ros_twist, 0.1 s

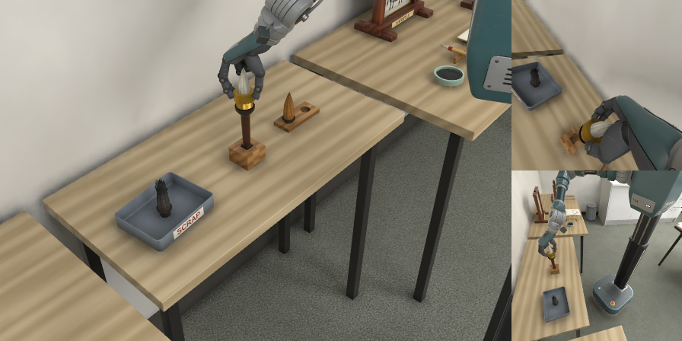R 530 -229 185, -8 8 -99, 100 -2 -8, 39, tips 15 20 124, 24 73 125, 6 75 125, -10 43 56, -22 42 51. Base. Camera 129 788 892, 27 -71 -65, -94 -33 -3

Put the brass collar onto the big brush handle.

twist: {linear: {x: -0.007, y: 0.006, z: -0.012}, angular: {x: -0.15, y: -0.09, z: 0.00}}
gripper: {position: 0.024}
thumb: {thumb_x: 0.000, thumb_y: 0.000, thumb_z: 0.000}
index: {index_x: 0.000, index_y: 0.000, index_z: 0.000}
middle: {middle_x: 0.000, middle_y: 0.000, middle_z: 0.000}
ring: {ring_x: 0.000, ring_y: 0.000, ring_z: 0.000}
little: {little_x: 0.000, little_y: 0.000, little_z: 0.000}
cmd_vel: {linear: {x: 0.000, y: 0.000}, angular: {z: 0.00}}
